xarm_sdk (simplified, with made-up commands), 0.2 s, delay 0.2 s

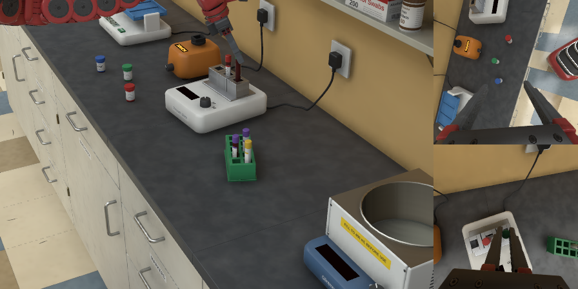R 572 -667 181, 17 -38 -91, -91 -42 0, 14. L 636 -100 270, 12 -41 -91, -87 40 -29, 80. Camera -1100 -1074 929, 83 23 -51, 27 -96 -1
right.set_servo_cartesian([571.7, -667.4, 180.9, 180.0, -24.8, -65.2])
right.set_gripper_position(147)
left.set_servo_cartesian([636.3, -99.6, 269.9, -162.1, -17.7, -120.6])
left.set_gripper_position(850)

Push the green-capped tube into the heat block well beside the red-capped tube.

right.set_servo_cartesian([571.3, -667.1, 168.1, 180.0, -24.8, -65.2])
right.set_gripper_position(45)
left.set_servo_cartesian([636.3, -99.6, 269.9, -162.1, -17.8, -120.7])
